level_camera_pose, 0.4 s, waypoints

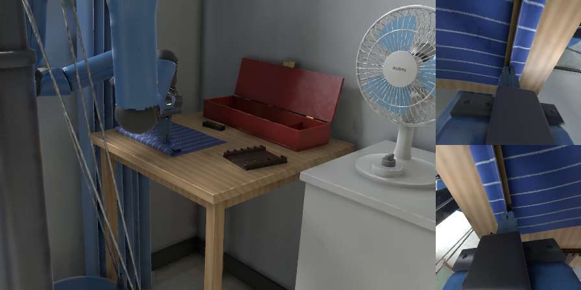R -145 435 1336, 0 100 0, 74 0 67, 2. L -251 435 1452, 0 100 0, -74 0 -67, 2. Base. Camera 1226, 1 32 95, 100 -3 0
R464609584500600500574500567002 L437609613500600500426500433002 B500500500

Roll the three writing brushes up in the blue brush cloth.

R464609584500600500574500567000 L437609613500600500426500433005
